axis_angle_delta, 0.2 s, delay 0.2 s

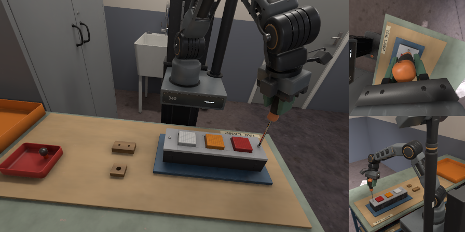R 470 235 242, -16 34 -93, 88 48 3, 33. Base. Camera 880 -28 461, -81 0 -58, -7 99 8

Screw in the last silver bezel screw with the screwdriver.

position: -0.8 0.1 -0.5; rotation: 0.00 0.00 -1.00 50.5; gripper: 0.0
base: 0.0 0.0 0.0
